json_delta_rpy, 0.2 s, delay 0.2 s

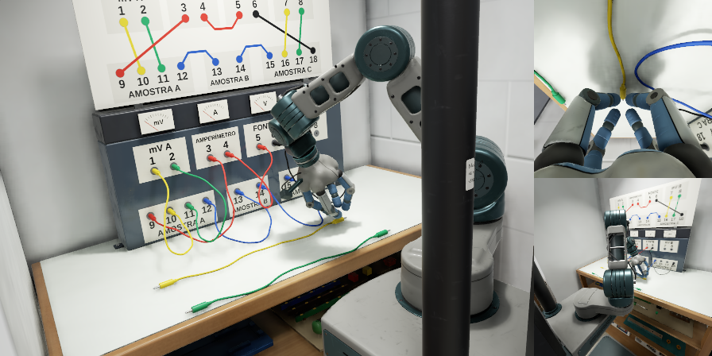R 463 -119 42, 0 -47 -88, 70 -63 33, 19, tips 0 -19 158, 19 0 157, 0 19 157, -20 0 157. Base. Camera -341 549 441, 83 -49 -28, -53 -84 -10

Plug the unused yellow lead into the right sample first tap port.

{"arm": {"position": {"x": 0.7, "y": -0.6, "z": -3.4}, "grip": 0.06, "thumb": {"thumb_x": 0.0, "thumb_y": 5.0, "thumb_z": 0.0}, "index": {"index_x": -4.9, "index_y": 0.0, "index_z": 0.0}, "middle": {"middle_x": 0.0, "middle_y": -4.7, "middle_z": 0.1}, "ring": {"ring_x": 4.7, "ring_y": 0.0, "ring_z": 0.1}}}
